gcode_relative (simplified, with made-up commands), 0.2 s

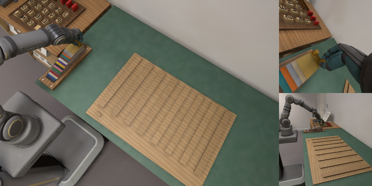R 526 84 949, -1 0 -100, 96 30 -1, 9, tips 13 29 104, 18 50 105, 4 51 105. Base. Camera 245 -458 1702, 30 17 -94, 58 -82 4

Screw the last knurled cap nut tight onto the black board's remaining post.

G91 G1 X1.5 Y0.6 Z-0.5 A0.2 B0.2 C-17.2 S0.0
